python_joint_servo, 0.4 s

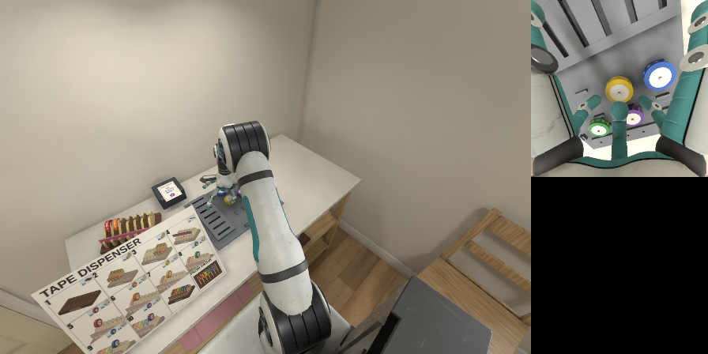R joints 21 47 84 6 49 53, 641 -205 839, 3 7 -100, 21 -97 -6, 104, tips 0 -119 127, 112 -37 129, 24 33 146, 12 -17 93, -38 -13 147. Torso joints 647. Base. Camera 5 129 1599, 54 -50 -68, -67 -74 0
arm.servo_j([0.369, 0.815, 1.473, 0.097, 0.854, 0.923])
arm.gripper.move(0.104)
arm.move_thumb(0.000, -0.119, 0.127)
arm.move_index(0.112, -0.037, 0.129)
arm.move_middle(0.024, 0.033, 0.146)
arm.move_ring(0.012, -0.017, 0.093)
arm.move_little(-0.038, -0.013, 0.147)
torso.move(0.647)
base.move(0.000, 0.000, 0.000)

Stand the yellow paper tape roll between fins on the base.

arm.servo_j([0.366, 0.813, 1.476, 0.095, 0.850, 0.928])
arm.move_thumb(0.000, -0.118, 0.127)
arm.move_index(0.112, -0.036, 0.129)
arm.move_middle(0.024, 0.033, 0.147)
arm.move_little(-0.039, -0.012, 0.148)
